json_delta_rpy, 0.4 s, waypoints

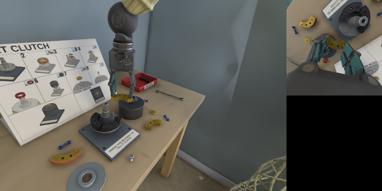R 777 -369 134, -1 -1 -100, 98 -20 -1, 53. Camera 804 76 375, -20 -84 -50, -98 18 10

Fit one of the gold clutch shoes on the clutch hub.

{"arm": {"position": {"x": 43.6, "y": 33.2, "z": -16.6}, "rotation": {"roll": 0.3, "pitch": -0.6, "yaw": -6.5}, "grip": 0.40}}
